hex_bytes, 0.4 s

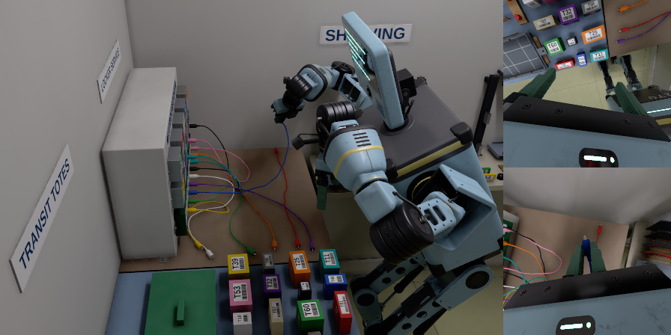R 101 854 1697, -27 82 50, 88 1 47, 14. L 189 722 1031, 0 100 0, 41 0 91, 110. Base. Camera 1056, 0 53 85, 100 1 0

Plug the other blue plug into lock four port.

8C74D05C4A2880350EFFF800800800800800800000800800800
